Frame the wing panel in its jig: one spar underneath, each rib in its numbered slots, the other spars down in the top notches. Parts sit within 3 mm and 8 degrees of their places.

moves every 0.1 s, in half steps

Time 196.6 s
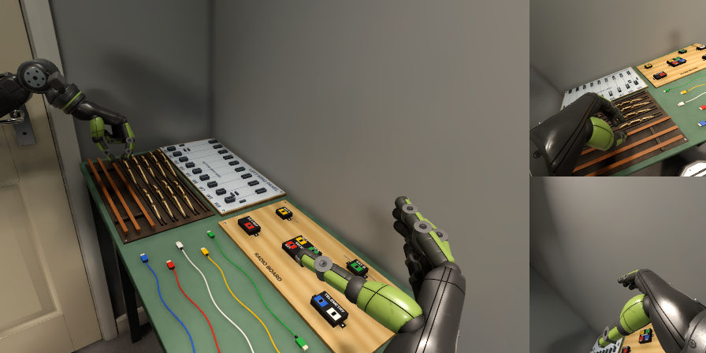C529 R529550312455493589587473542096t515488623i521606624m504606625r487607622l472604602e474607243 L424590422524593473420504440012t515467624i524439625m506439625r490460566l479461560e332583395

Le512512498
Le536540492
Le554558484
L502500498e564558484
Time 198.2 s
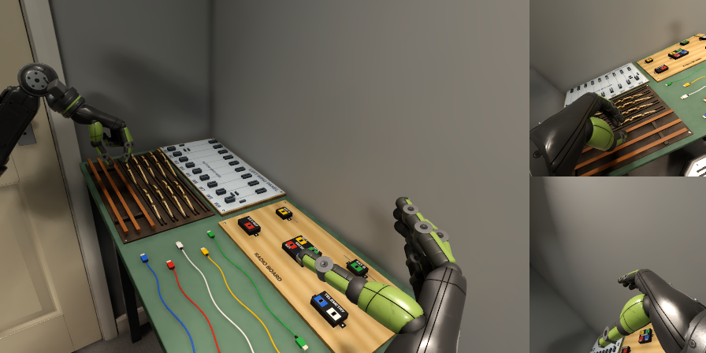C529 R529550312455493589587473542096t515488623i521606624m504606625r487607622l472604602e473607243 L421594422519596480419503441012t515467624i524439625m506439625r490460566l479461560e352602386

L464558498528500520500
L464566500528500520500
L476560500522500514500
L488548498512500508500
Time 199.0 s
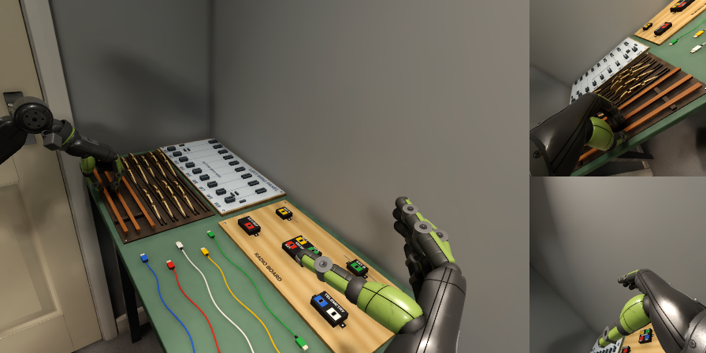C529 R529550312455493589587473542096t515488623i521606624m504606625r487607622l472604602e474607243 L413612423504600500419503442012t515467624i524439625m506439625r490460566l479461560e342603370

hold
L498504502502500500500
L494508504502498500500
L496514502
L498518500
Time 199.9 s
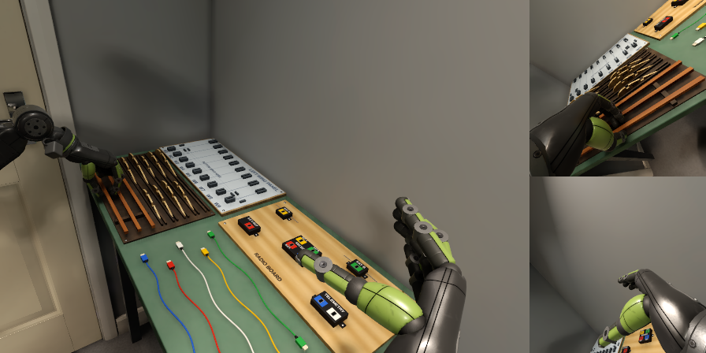C529 R529550312455493589587473542096t515488623i521606624m504606625r487607622l472604602e474607243 L413616424504600501419504441012t515467624i524439625m506440625r490460566l479461560e341604366

Lm500499501
L500502500
hold
hold
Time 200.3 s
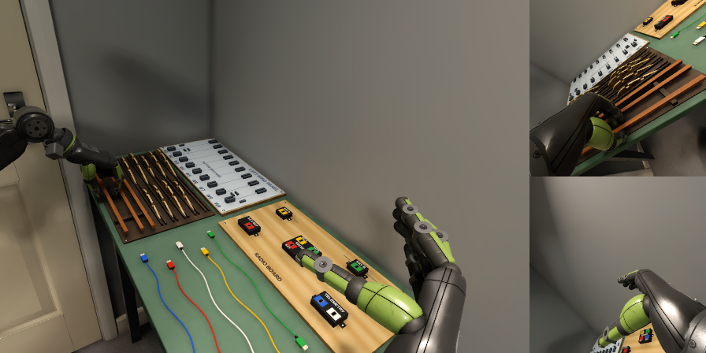C529 R529550312455493589587473542096t515488623i521606624m504606625r487607622l472604602e474607243 L413617424504600501419504441012t515467624i524439625m506440625r490460566l479461560e341604366

L500502500t500495500i500505500m500505500
L500504500
Lt500495500i500505500m500505500
Lt500500499i500505500m500499500
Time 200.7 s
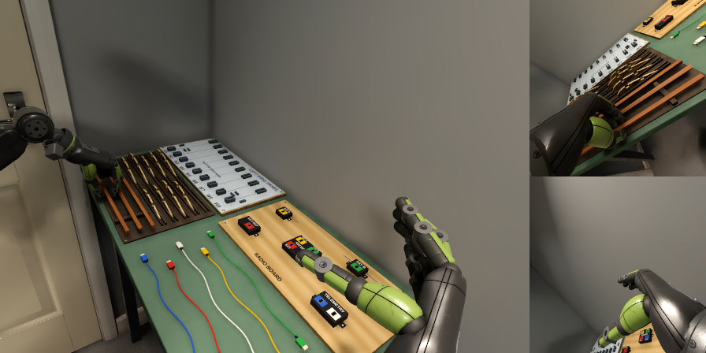C529 R529550312455493589587473542096t515488623i521606624m504606625r487607622l472604602e474607243 L413617424504600502419504441005t515464625i524444626m506444626r490460566l479461560e341604366

Lt500497499i500501499m500501499
Lt500492497i499503498m500503498r500500498l500500498
Lt501490498r500500497l501501500
Lt501491498m500502500l501501500
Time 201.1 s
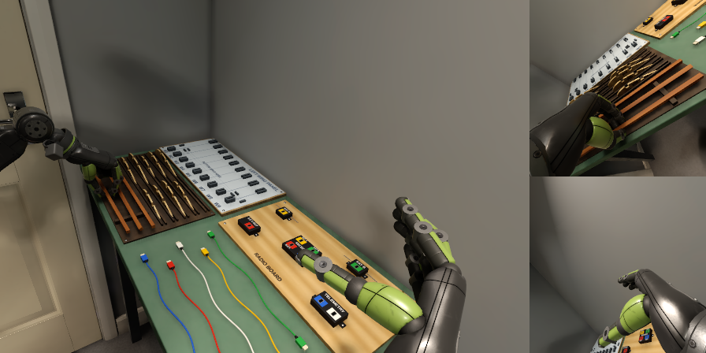C529 R529550312455493589587473542096t515488623i521606624m504606625r487607622l472604602e474607243 L413617424504600502419504441004t515463625i524444625m506444625r490460564l479462559e341604366

Lt501492498l501501500
Ll501501500
Lm500501499l501501500
hold
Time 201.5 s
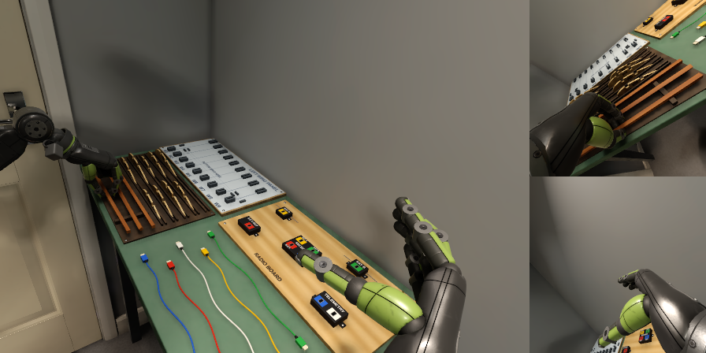C529 R529550312455493589587473542096t515488623i521606624m504606625r487607622l472604602e474607243 L413617424504600502419504441004t515463625i524444625m506444625r490460564l480463559e341604366

hold
hold
hold
hold
L500492500
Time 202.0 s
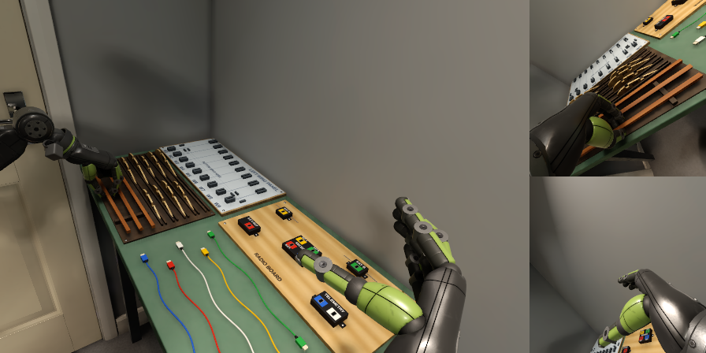C529 R529550312455493589587473542096t515488623i521606624m504606625r487607622l472604602e474607243 L412617424504600501419504441004t515463625i524443625m507443625r490460563l480463559e341604366

L502480500
L508460506l500501500
L520448514
L544454532
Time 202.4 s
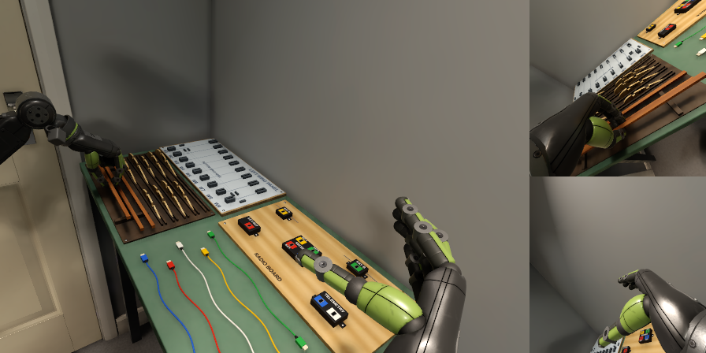C529 R529550312455493589587473542096t515488623i521606624m504606625r487607622l472604602e474607243 L416608426504600501419504441004t515463624i524443625m507443625r490460563l480464559e343603373

L570466549500502500500e561494592
L584480559e573492587
L588492563e573490575
L588498561502500500500e576488563
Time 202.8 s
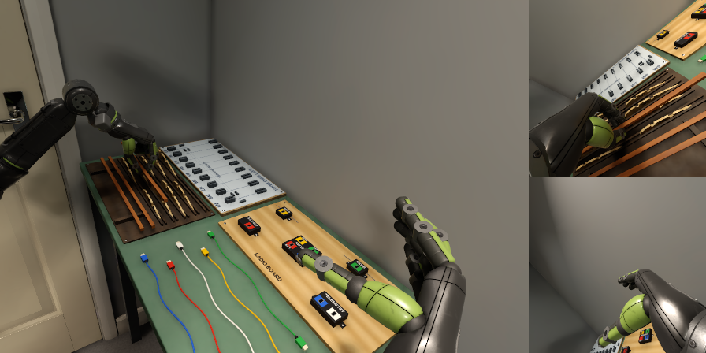C529 R529550313455493589587473542096t515488623i521606624m504606625r487607622l472604602e474607243 L434605439503600501419503442004t515463624i524443625m507443625r490460563l480464559e357601392

L590498561
L590498561
L590498563502502498500
L590500561
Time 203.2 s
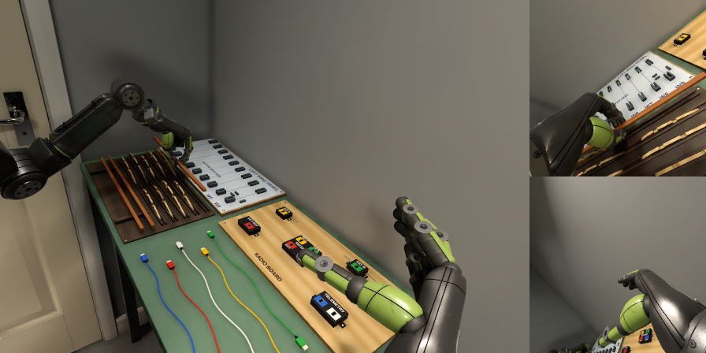C529 R530550313455493589587473542096t515488623i521606624m504606625r487607622l472604602e474607243 L454604453503600501418503443004t515463624i524443625m507443625r490460563l480464559e375597404

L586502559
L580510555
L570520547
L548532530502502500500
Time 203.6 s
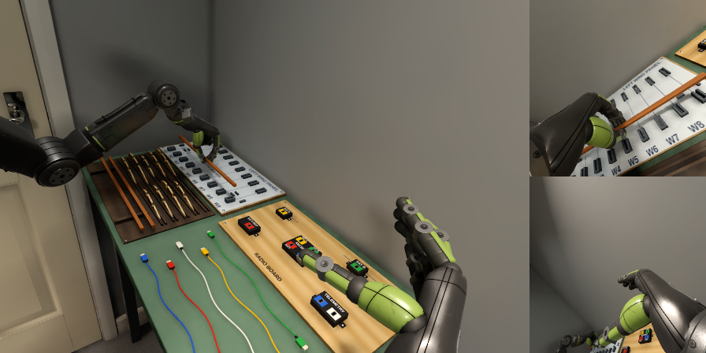C529 R530550312455493589587473542096t515488623i521606624m504606625r487607622l472604602e474607243 L471608465503600501418503443004t515463624i524443625m507443625r490460563l480464559e392590410

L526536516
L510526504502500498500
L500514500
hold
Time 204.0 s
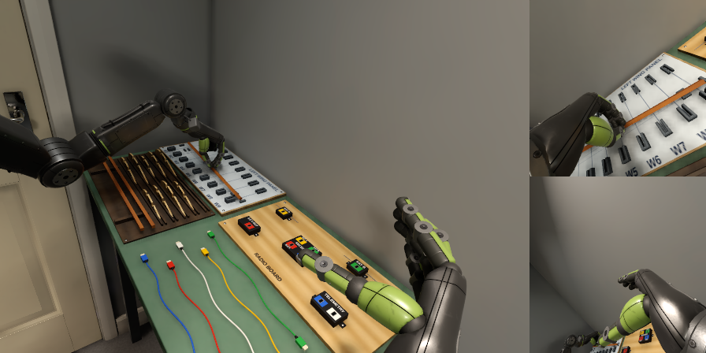C529 R529550312455493589587473542096t515488623i521606624m504606625r487607622l472604602e473607243 L473613466503600502418504443000t516457623i523446624m506445624r490460563l480464559e394590409

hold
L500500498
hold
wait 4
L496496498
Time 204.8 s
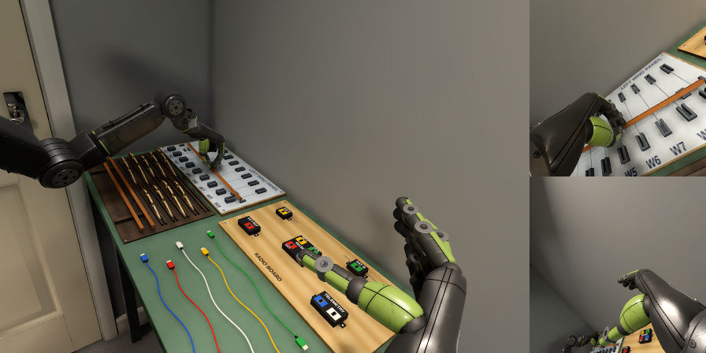C529 R529550312455493589587473542096t515488623i521606624m504606625r487607622l472604602e473607243 L473613466503600502418504443000t516457623i523446624m506445624r490460563l480464559e394591409

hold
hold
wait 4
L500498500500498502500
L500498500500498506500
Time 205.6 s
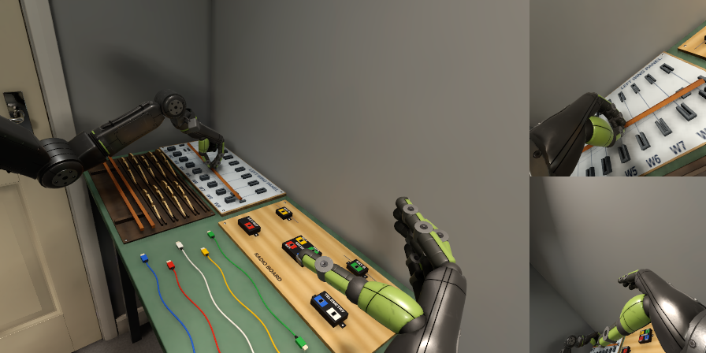C529 R529550312455493589587473542096t515488623i521606624m504606625r487607622l472604602e473607243 L473613466503600502418504443000t516457623i523446624m506445624r490460563l480464559e394591409

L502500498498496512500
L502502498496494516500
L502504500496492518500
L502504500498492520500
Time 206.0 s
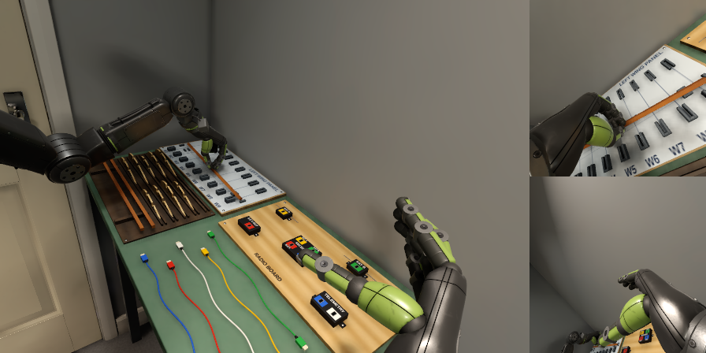C529 R530550312455493589587473542096t515488623i521606624m504606625r487607622l472604602e473607243 L473614466491600500421493439000t516457623i523446624m506445624r490460563l480464559e399588411

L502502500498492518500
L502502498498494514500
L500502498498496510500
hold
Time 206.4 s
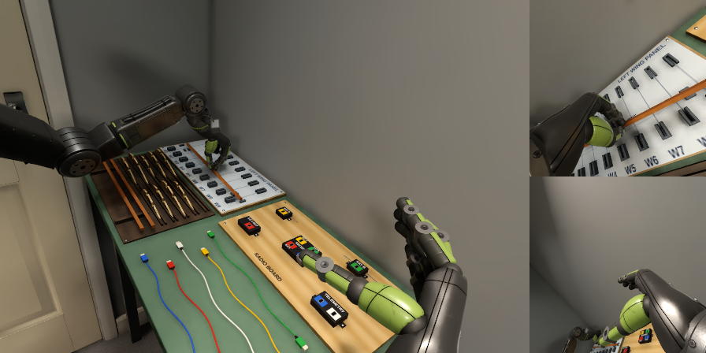C529 R530550312455493589587473542096t515488623i521606624m504606625r487607622l472604602e473607243 L474614466481598497425484436000t516457623i523446624m506445624r490460563l480464559e404584412

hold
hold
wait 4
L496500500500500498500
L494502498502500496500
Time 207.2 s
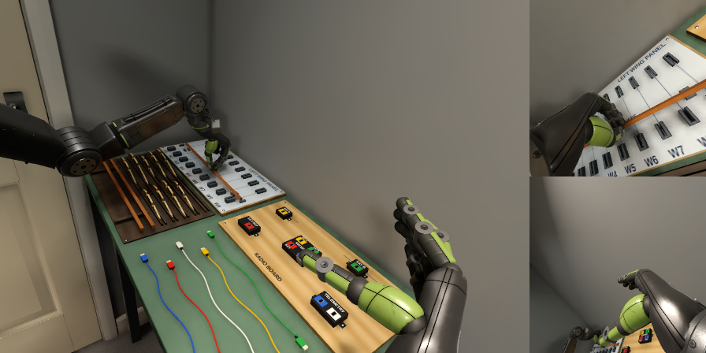C529 R530550312455493589587473542096t515488623i521606624m504606625r487607622l472604602e473607243 L474614466481598497425484436000t516457623i523446624m506445624r490460563l480464559e404584412

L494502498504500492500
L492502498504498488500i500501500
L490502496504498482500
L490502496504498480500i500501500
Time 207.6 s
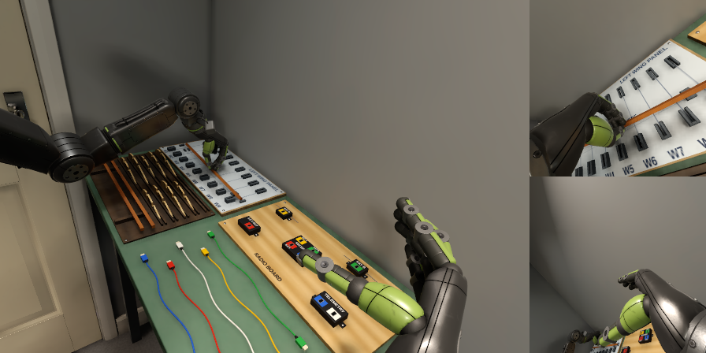C529 R530550312455493589587473542096t515488623i521606624m504606625r487607622l472604602e473607243 L473614466490600500425493435000t516457623i524445625m506445624r490460563l480464559e399588410

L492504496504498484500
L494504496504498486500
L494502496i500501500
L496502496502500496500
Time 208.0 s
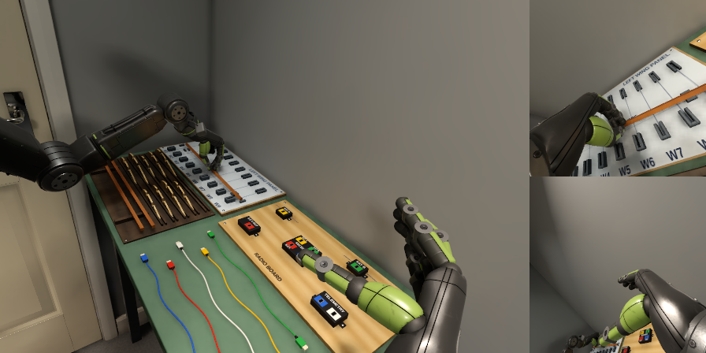C529 R529550312455493589587473542096t515488623i521606624m504606625r487607622l472604602e473607243 L472614466501600503425503434000t516456623i524444625m506445624r490460563l480464559e395592408

hold
hold
hold
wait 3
L498500498t499514502i500490500m500491501r500500502l499497501
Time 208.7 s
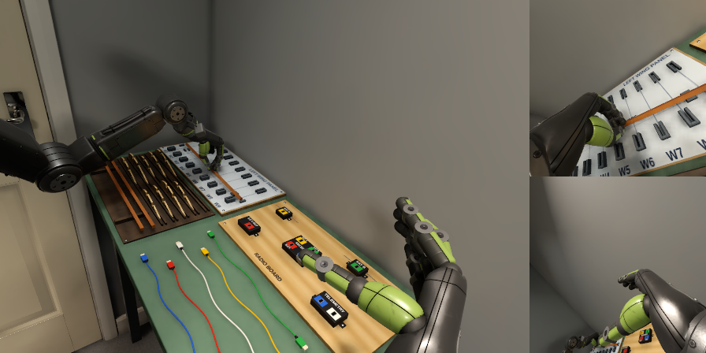C529 R530550312455493589587473542096t515488623i521606624m504606625r487607622l472604602e473607243 L472614466501600504425504434000t516457623i524444625m506445624r490460563l479464559e394592407

L498496498i500488500
L500494502498506498500i500488500m500492501l500499500
L504492506498512496500i500497500m500494501r500500501l500499500
L504492506500516494500t500502500i500502500
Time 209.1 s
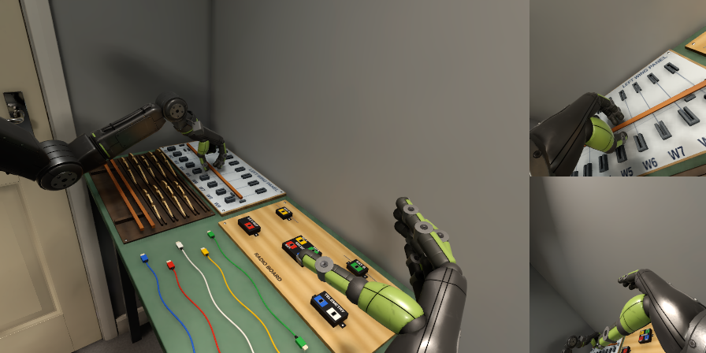C529 R530550312455493589587473542096t515488623i521606624m504606625r487607622l472604602e474607243 L473614466503600503421504438020t515470625i524433625m506435625r490460565l478461559e394592408

L504492506500516492500m500499500
L504494504500512494500m500501500
R498498498 L502496502500508496500
Lm500501500
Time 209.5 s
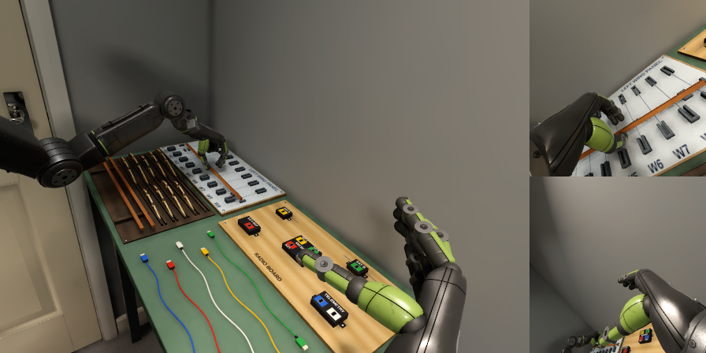C529 R530550312455493589587473542096t515488623i521606624m504606625r487607622l472604602e473607243 L474613467507600502417507445020t515471624i524435625m506435625r490460566l478461559e394591409

L500496500500502500500
hold
hold
hold
L500504500
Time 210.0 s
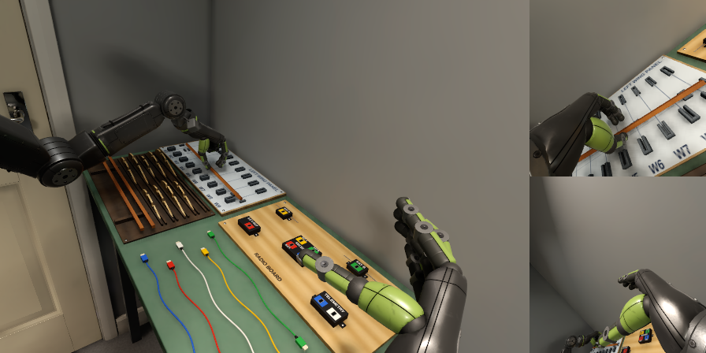C529 R530550312455493589587473542096t515488623i521606624m504606625r487607622l472604602e474607243 L474613467507600502416507446020t515471624i524435625m506435625r490460566l478461559e394590410

L500508500500502500500
L500512498
L500512498
L500510498
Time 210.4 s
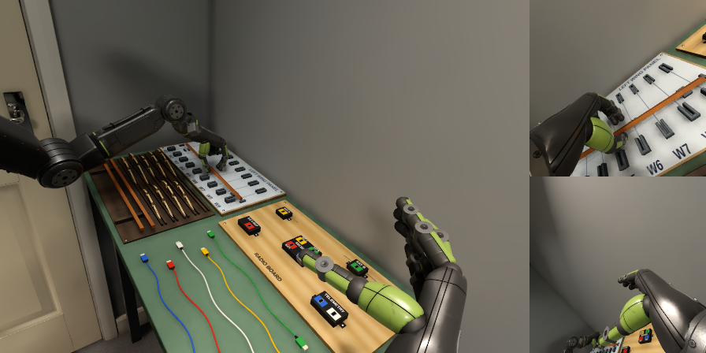C529 R530550312455493589587473542096t515488623i521606624m504606625r487607622l472604602e474607243 L475616467507600502416507446020t515471624i524435625m506435625r490460566l478461559e394591409

L498508498
L498506498
hold
L498508500
hold
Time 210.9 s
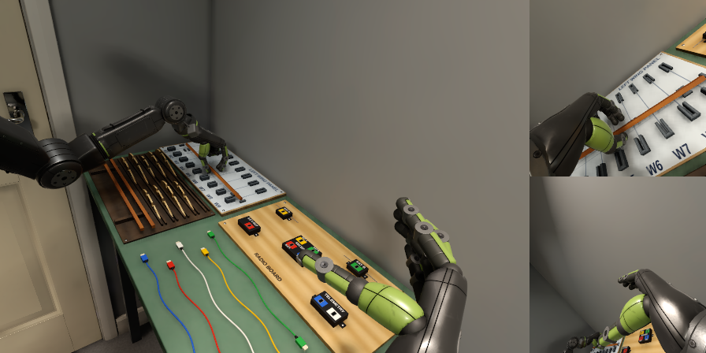C529 R530550312455493589587473542096t515488623i521606624m504606625r487607622l472604602e474607243 L475616467507600502416507446020t515471624i524435625m506435625r490460566l478461559e394591409

hold
L498502498498500504500
L496500496494500508500
hold
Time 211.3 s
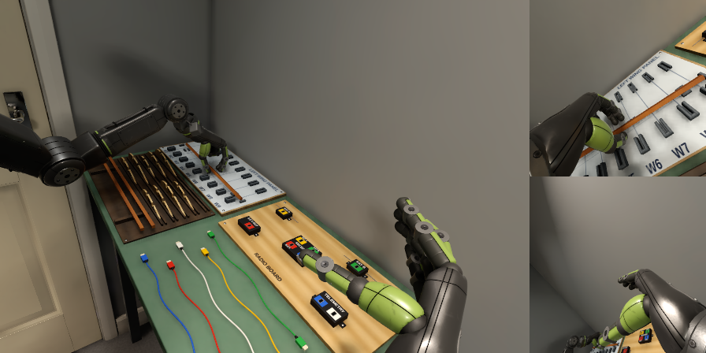C529 R530550313455493589587473542096t515488623i521606624m504606625r487607622l472604602e474607243 L474617467503600500416503446019t515470624i524435625m506435625r490460566l478461559e395590410

hold
L496500498
hold
Lt500502500
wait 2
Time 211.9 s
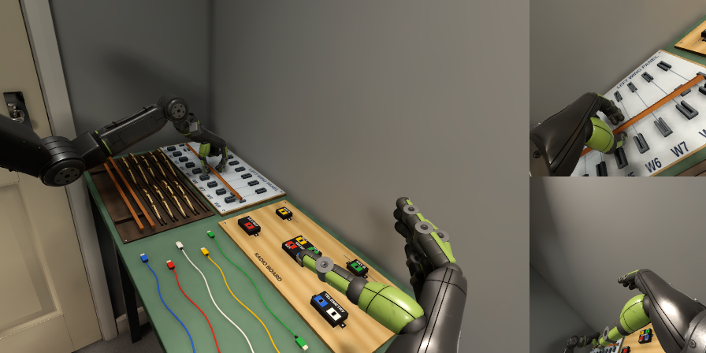C529 R530550312455493589587473542096t515488623i521606624m504606625r487607622l472604602e474607243 L474617467503600500416503446019t515469624i524435625m506435625r490460566l478461559e395590410

Lt500497500i500504500m500505500
hold
Li500505500m500505500
Lt500497500i500505500m500505500
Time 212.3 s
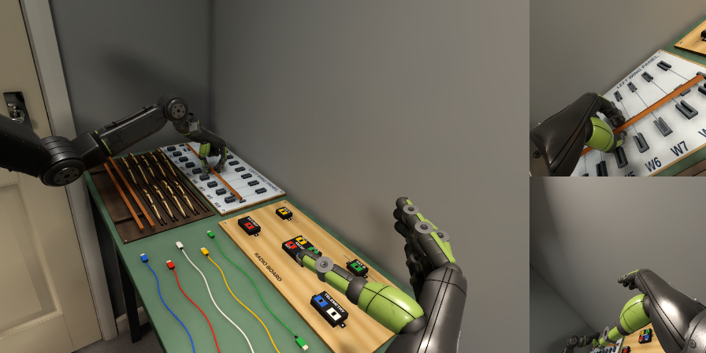C529 R529550312455493589587473542096t515488623i521606624m504606625r487607622l472604602e474607243 L474617467503600500416503446012t515468624i524440625m506441625r490460566l478461559e395590410

L500500500t500497500i500505500m500505500
Lt500496500i500505500m500505500
Lt500501500i500505500m500500499
Lt500497499i499501499m500502499
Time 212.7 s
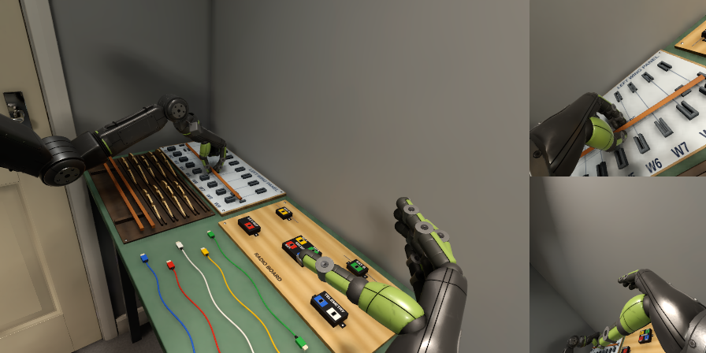C529 R530550312455493589587473542096t515488623i521606624m504606625r487607622l472604602e474607243 L474617467503600500416503446007t515467624i524445626m506444625r490460566l478461559e395590410

Lt501493498i499502498m500504498r500499498l501500498
Lt501492498r500500497
Li499503499r500500497l501500497
Lm499503499r500500497
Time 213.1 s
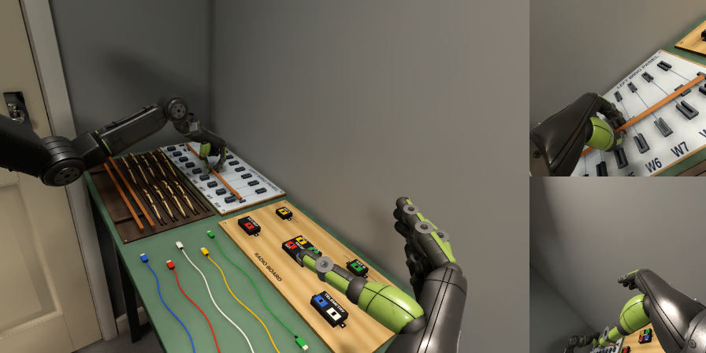C529 R530550312455493589587473542096t515488623i521606624m504606625r487607622l472604602e474607243 L474617467503600500416503446005t515466624i524445625m507445625r490460563l479461557e395590410

Lr500500497l500500498
Lr500500497l500500498
hold
Ll501500501
Ll501500501
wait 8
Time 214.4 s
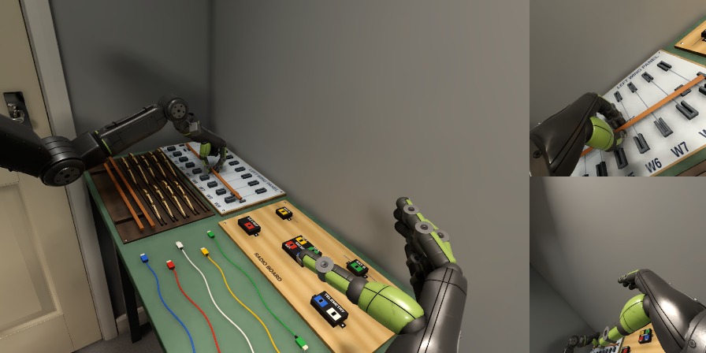C529 R530550312455493589587473542096t515488623i521606624m504606625r487607622l472604602e474607243 L474617467503600500416503446005t515466624i523445625m506445625r491460560l479460555e395590410

L498496500
L498492500
L498488500
L498486498
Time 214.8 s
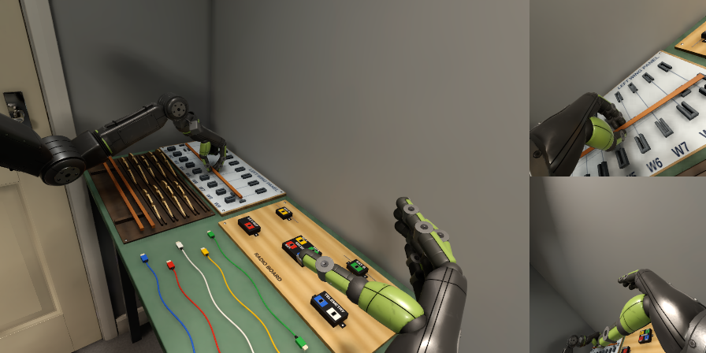C529 R530550313455493589587473542096t515488623i521606624m504606625r487607622l472604602e474607243 L474616467503600500416503446005t515465624i523445625m506445625r491460560l479460555e395589410

L498486498
L500488500
L500492500
hold
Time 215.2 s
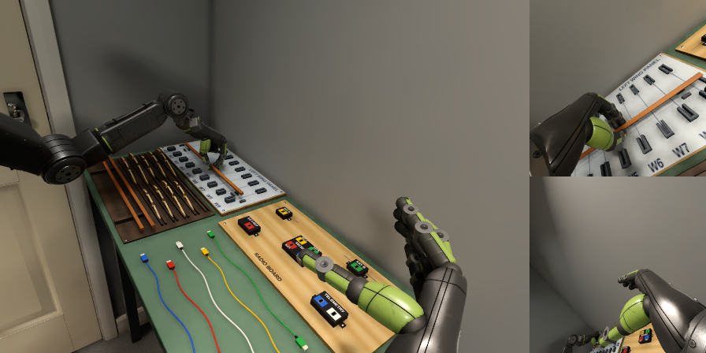C529 R530550312455493589587473542096t515488623i521606624m504606625r487607622l472604602e474607243 L474614467503600500416503446005t515465624i523445625m506445625r491460560l479460555e395589410

L498496498
hold
hold
hold
L498494500
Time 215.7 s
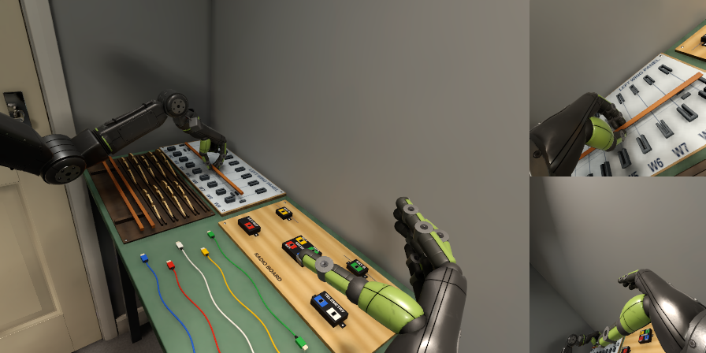C529 R530550312455493589587473542096t515488623i521606624m504606625r487607622l472604602e474607243 L474614467503600500416503446005t515465624i523445625m506445625r491460560l479460555e395589410

L498490498
L494484496500498500500
L486482490502496500500
L476486482502494502500
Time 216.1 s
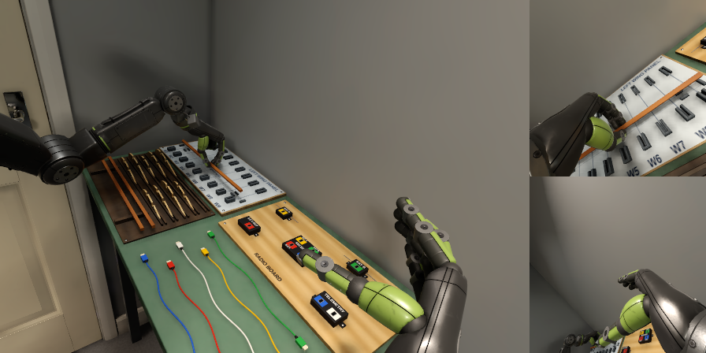C529 R530550312455493589587473542096t515488623i521606624m504606625r487607622l472604602e474607243 L472611466503600501417503444005t515465624i523445625m506445625r491460560l479460555e394589410

L470494478502492502500
L470504480502494502500
L476510482502494502500
L486514488
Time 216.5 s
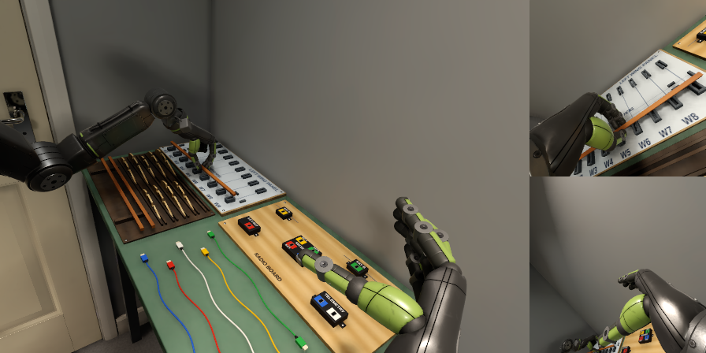C529 R529550312455493589587473542096t515488623i521606624m504606625r487607622l472604602e474607243 L467612462502600502420503440005t515465624i523445625m506445625r491460560l479460555e388593408

L494514496
L498508498
L498502498
hold
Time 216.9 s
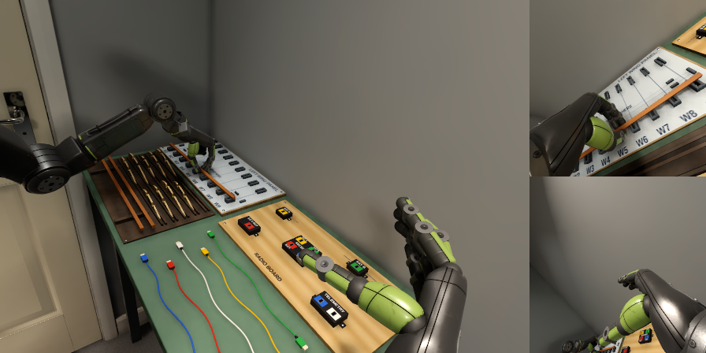C529 R530550312455493589587473542096t515488623i521606624m504606625r487607622l472604602e474607243 L466614461502600502420503440004t515465624i523445625m506445625r491460560l479460555e387594407

hold
hold
Lt500497499i500501499m500501499
L500500500t500501500i500501500m500501500
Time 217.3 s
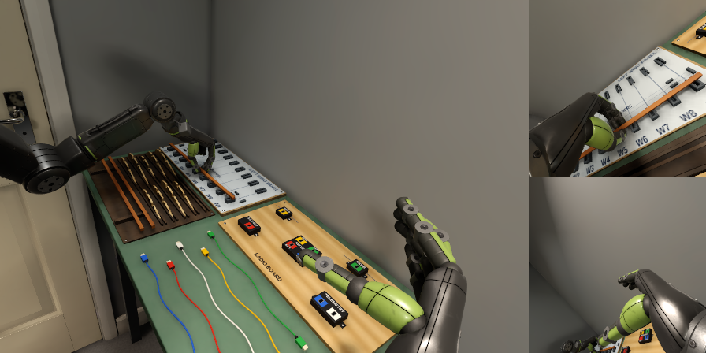C529 R530550312455493589587473542096t515488623i521606624m504606625r487607622l472604602e474607243 L466614461502600502420502440005t515465624i523444625m506445625r491460560l479460555e387594407

Lt500502500i500498500m500498500
Lt500504500i500496500m500496500
hold
Lt500501500i500496500m500495500r500500502l500500501
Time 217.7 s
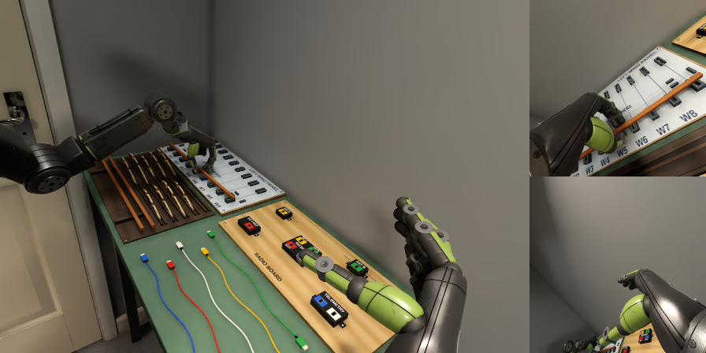C529 R530550312455493589587473542096t515488623i521606624m504606625r487607622l472604602e474607243 L467614461501600502420502440013t515469624i523440625m506441625r491460560l479460555e388594407

Li500497500l500500502
Lt500500501l500500503
Lm500499500r500500502
Ll500500502
Lr499500502
Lr499500502
Lr500500502
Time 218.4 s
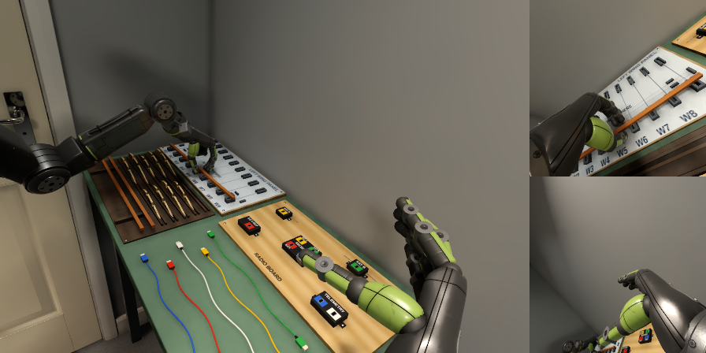C529 R530550312455493589587473542096t515488623i521606624m504606625r487607622l472604602e474607243 L467614461502600502420502440015t515469625i523438625m506438625r490460564l479461559e388594407

Lr500500502
hold
hold
L496500498500498496500
L496500498498496492500
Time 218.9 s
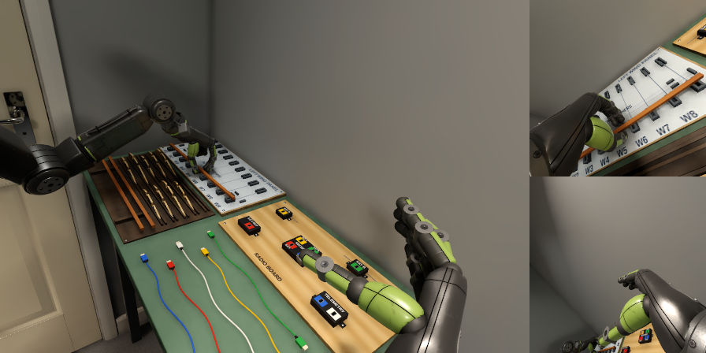C529 R530550312455493589587473542096t515488623i521606624m504606625r487607622l472604602e474607243 L466615461504600502421504439015t515469625i523438625m506438625r490460566l479461559e387594407

L496500496498496494500
hold
hold
hold
Lt500493499i500503500m500505500
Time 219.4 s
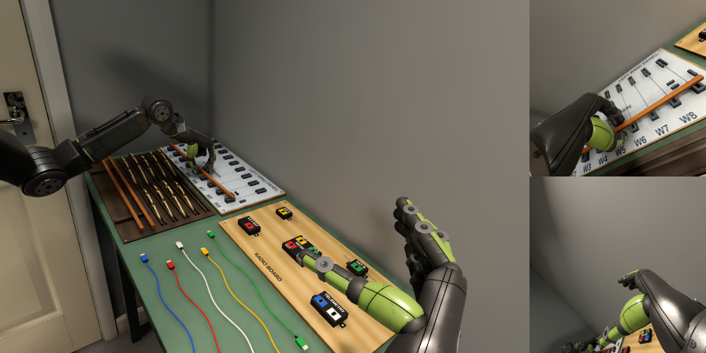C529 R530550312455493589587473542096t515488623i521606624m504606625r487607622l472604602e474607243 L466615461505600501421505438015t515468625i523438625m506438625r490460566l479461559e386595406

hold
Li500504500m500505500
Lt500497500i500504500m500505500
Lt500502500i500504500m501500500
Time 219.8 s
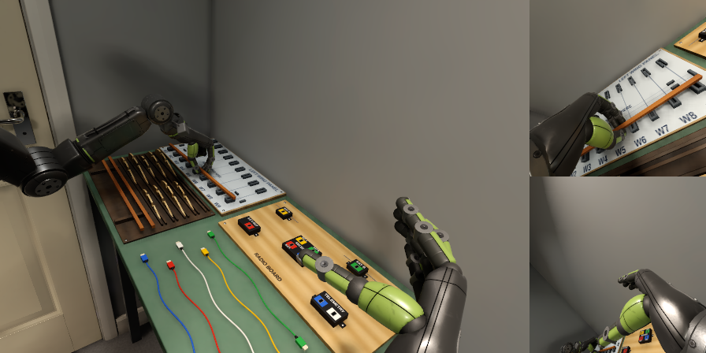C529 R530550312455493589587473542096t515488623i521606624m504606625r487607622l472604602e474607243 L466615461505600501421505438005t515464625i524443625m506443626r490460566l479461559e386595406

Li500504500m500499499
Lt500495499i500500499m500503499
Lt501490497i499500499m499505498r500500497l500500498
hold
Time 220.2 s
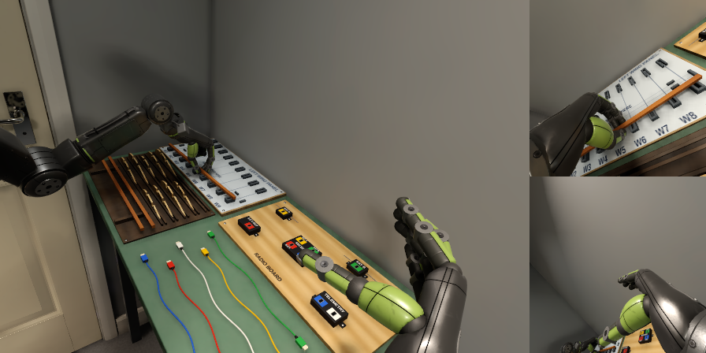C529 R530550312455493589587473542096t515488623i521606624m504606625r487607622l472604602e474607243 L466615461505600501421505438004t515462624i523442625m506444625r490460564l479461558e386595406

Lt500493498i500502500r500500497l501500497
Li500504499r500500497
Lr500500497l501499498
Lr500500497l500500498
